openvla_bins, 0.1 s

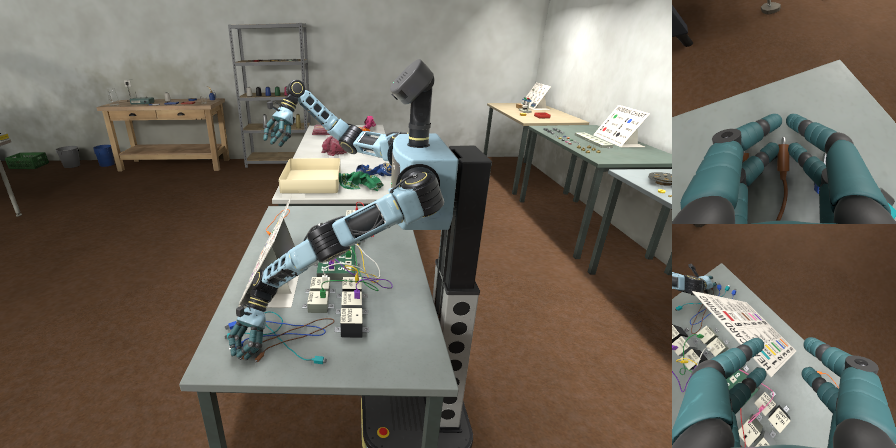R -249 -333 1625, -40 92 1, -68 -30 67, 40, tips 19 -28 131, 19 28 131, -19 28 131, -19 -28 131. L -285 385 1217, -30 92 -27, -89 -17 41, 3, tips 19 10 131, 19 -10 131, -19 -13 132, -19 12 132. Base. Camera 888, -2 -90 -43

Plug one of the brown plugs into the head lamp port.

128 128 128 128 128 128 92 128 128 128 128 128 128 128 128 128 128 128 128 127 120 124 128 128 128 9 128 128 128 128 128 128 128 128 128 128 127 128 128 128 128
